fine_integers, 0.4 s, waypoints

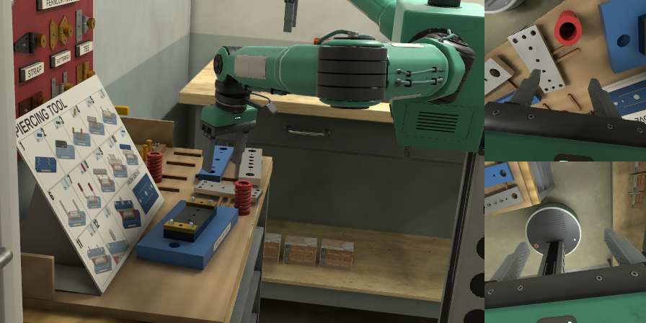R 409 -202 341, 0 1 -100, 0 -100 -1, 110. L 483 298 112, 10 -8 -99, 62 79 0, 71. Base. Camera 253 1670 566, 13 -94 -31, -99 -16 6
40942,-20214,34107,-31366,-6,-40,11000,48341,29833,11235,9887,28510,-695,7058,0,0,0

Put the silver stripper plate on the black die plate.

40943,-20241,34099,-31364,-5,-40,11000,47536,24937,8390,3750,30956,-47,7058,1,0,1
